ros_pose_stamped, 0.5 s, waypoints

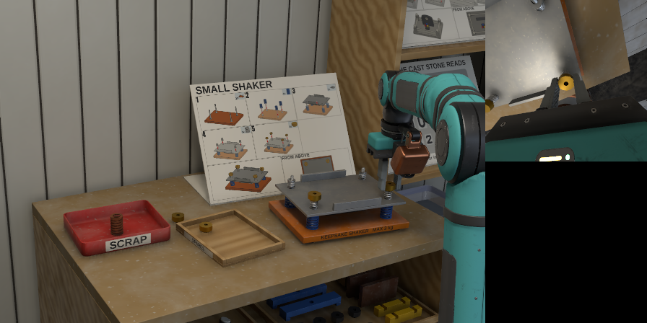R 546 -462 106, 0 0 -100, -51 -86 0, 27. Camera -315 905 762, 65 -67 -36, -71 -71 3
pose: {position: {x: 0.5463, y: -0.4622, z: 0.1057}, orientation: {x: -0.965, y: 0.262, z: -0.001, w: 0.001}}
gripper: {position: 0.0269}

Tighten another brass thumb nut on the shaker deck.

pose: {position: {x: 0.5460, y: -0.4618, z: 0.1051}, orientation: {x: -1.000, y: 0.018, z: 0.000, w: 0.001}}
gripper: {position: 0.0419}
